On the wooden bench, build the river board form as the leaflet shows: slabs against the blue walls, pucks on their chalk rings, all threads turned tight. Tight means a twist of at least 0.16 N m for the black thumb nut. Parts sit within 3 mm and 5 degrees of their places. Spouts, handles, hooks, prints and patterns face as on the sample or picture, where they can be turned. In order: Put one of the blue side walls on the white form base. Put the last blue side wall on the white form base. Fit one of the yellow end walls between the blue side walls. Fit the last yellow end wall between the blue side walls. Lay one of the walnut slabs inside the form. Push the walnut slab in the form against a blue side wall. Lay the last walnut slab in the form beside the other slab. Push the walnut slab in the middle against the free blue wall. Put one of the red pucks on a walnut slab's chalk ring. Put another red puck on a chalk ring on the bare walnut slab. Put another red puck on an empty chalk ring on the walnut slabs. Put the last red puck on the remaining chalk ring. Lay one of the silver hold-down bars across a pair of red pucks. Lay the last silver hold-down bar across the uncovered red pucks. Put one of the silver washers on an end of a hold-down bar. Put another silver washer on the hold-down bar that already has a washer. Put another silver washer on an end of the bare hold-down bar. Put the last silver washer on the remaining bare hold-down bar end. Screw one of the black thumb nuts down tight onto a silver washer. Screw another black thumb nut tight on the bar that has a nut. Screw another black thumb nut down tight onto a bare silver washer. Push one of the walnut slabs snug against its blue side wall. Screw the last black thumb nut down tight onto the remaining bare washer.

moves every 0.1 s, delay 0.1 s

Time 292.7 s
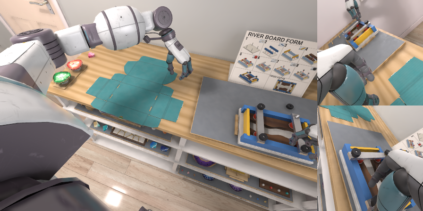C554 R639640304501600500454500589030t511521653i522588655m509554592e617632189 L526629396500600500416500554034t521469654i530415655m505415655e409572359

R500500499t507505500
hold
Rt501501500
R501501500
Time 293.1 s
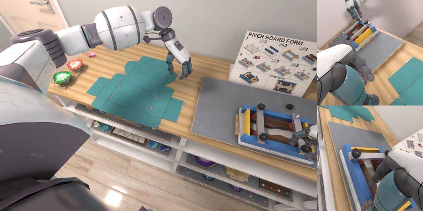C554 R639640304501600500454500589023t521528653i522588655m509554592e617632189 L526629396500600500416500554034t521469654i530415655m505415655e409572359

hold
hold
hold
R508500502
R515500504
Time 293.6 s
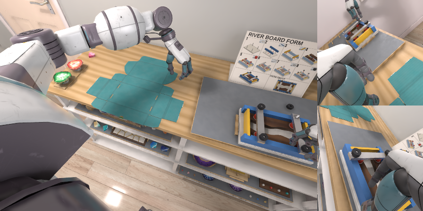C554 R639640304501600500454500589023t521528653i522588655m509554592e618632189 L526629396500600500416500554034t521469654i530415655m505415655e409572359

R518499505
R515500504499500501500
R509500502
R503500501500500500500
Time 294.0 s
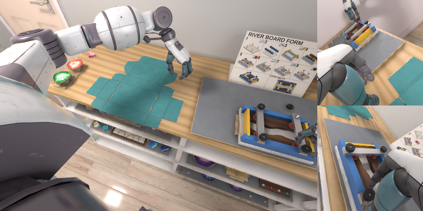C554 R646640306500600499454501589023t521528653i522588655m509554592e620630192 L526629396500600500416500554034t521469654i530415655m505415655e409572359

hold
hold
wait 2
R499500500
hold
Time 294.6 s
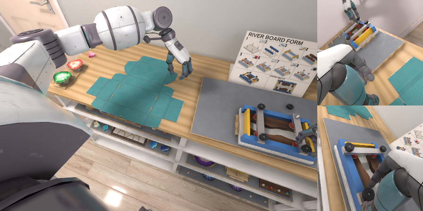C554 R646640306500600500454500589023t521528653i522588655m509554592e621630192 L526629396500600500416500554034t521469654i530415655m505415655e409572359

hold
hold
Rt500504500i501494500
R500500499500501500500t500505500i501493500
Rt500505500i501492500
